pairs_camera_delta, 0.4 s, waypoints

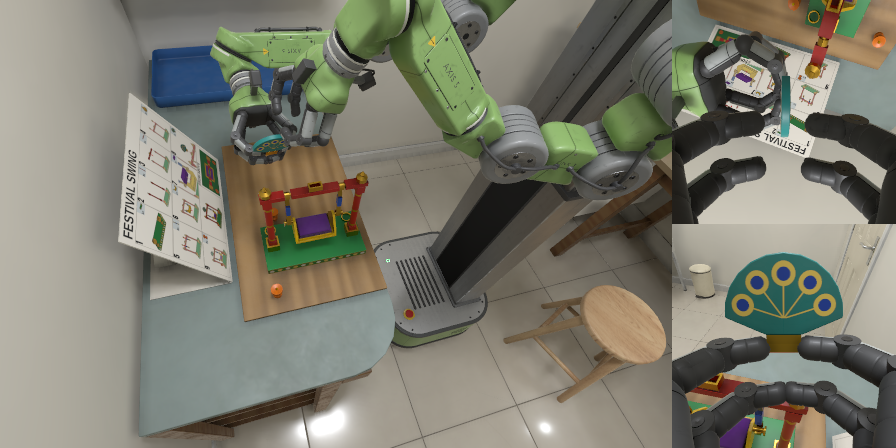R -124 -122 649, 34 92 -19, -89 24 -39, 17, tips 18 -16 130, 18 17 130, -18 7 130, -18 -5 130. L -80 -164 564, -57 36 74, 33 92 -20, 26, tips 18 21 131, 18 -21 131, -18 -20 130, -18 21 130. Base. Camera 813, 8 -54 -84

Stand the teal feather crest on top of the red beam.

R: position x=+0 y=+0 z=+0 grip=-15 thumb thumb_x=+0 thumb_y=+5 thumb_z=-2 index index_x=+0 index_y=-8 index_z=-3 middle middle_x=+0 middle_y=-6 middle_z=-3 ring ring_x=+0 ring_y=+7 ring_z=-3 | L: position x=-26 y=+18 z=+31 rotation rx=+1.4 ry=+0.9 rz=+0.2 thumb thumb_x=+0 thumb_y=+0 thumb_z=+0 index index_x=+0 index_y=+0 index_z=+0 middle middle_x=+0 middle_y=+0 middle_z=+0 ring ring_x=+0 ring_y=+0 ring_z=+0 | base forward=+0 left=+0 turn_left=+0.0
